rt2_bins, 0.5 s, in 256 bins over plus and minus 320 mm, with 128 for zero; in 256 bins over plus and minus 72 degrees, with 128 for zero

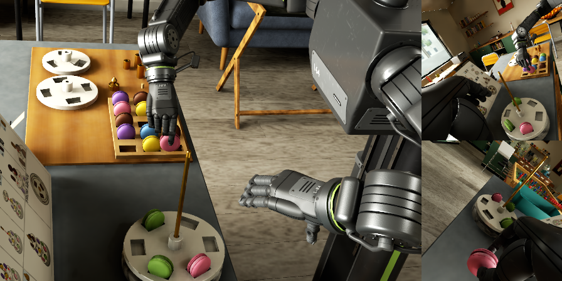R 418 -59 118, -13 6 -99, 8 100 5, 11, tips 12 23 104, 13 55 105, 6 37 55, -8 35 49, -18 33 45. L 336 375 298, -3 -36 -93, -66 71 -25, 81, tips 13 10 103, 18 -89 104, 3 -90 105, -11 -90 102, -24 -88 86. Base. Camera 616 906 804, -24 -79 -57, -97 19 14

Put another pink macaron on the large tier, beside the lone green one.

0 124 179 126 129 124 101 255 128 128 128 128 128 128 128 128 127 128 128 128 128 128 128 128 128 128 128 128 128 0 128 128 128 128 128 128 128 128 128 128 128 128 128 128 128 128 128 128
